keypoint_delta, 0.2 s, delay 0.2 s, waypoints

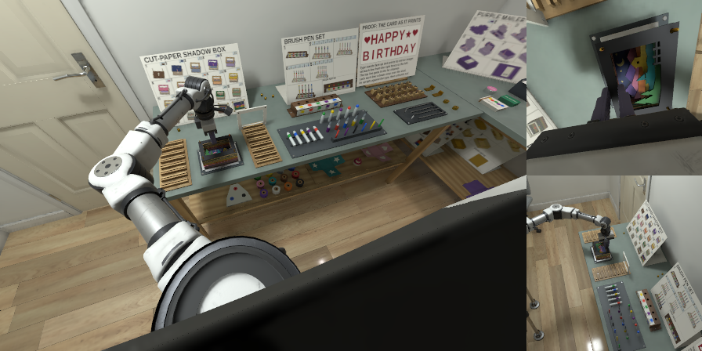R -207 571 580, 1 100 1, 31 1 -95, 15. Base. Camera 638, 0 82 57, 100 0 0

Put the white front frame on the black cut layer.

R506475503500500507505500494 B500500500
